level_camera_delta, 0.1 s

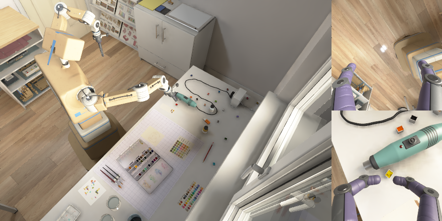R 106 1367 1024, 41 88 21, 41 3 -91, 22, tips 0 -19 130, 0 19 131. L -501 1215 1393, 0 100 0, 31 0 -95, 126, tips 0 75 146, 0 -74 147. Base. Camera 1406, 2 84 55, 100 -2 0

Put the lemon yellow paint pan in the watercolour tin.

R505502499500494498501t500500500i500500500 L500500500500500500500 B500500500
